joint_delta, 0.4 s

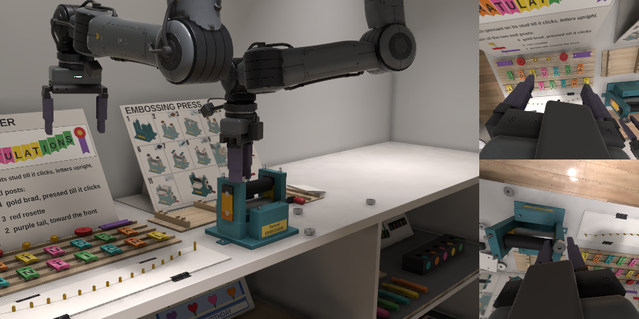R joints -11 5 -67 97 77 -81 150, 167 0 152, 0 0 -100, -34 94 0, 32. L joints -9 0 1 112 -2 -97 -15, 400 246 253, 10 0 -99, -29 -96 -3, 94. Torso joints 786. Base. Camera -635 790 413, 70 -69 -20, -70 -71 1

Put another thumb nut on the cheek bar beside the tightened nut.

R553527435513530451533507 L502500499498500501501500 B500500500
